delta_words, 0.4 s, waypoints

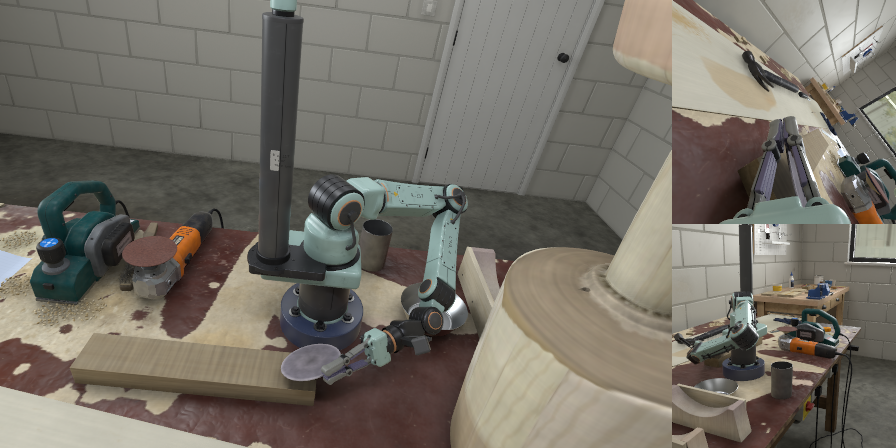R 58 541 420, -82 8 -56, -30 -90 32, 1. Camera 643, 6 54 84, 99 -11 0

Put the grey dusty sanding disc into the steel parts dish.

R right 128 up 29 away 92 tipaway 3 ccw 27 tipright 9 close 1
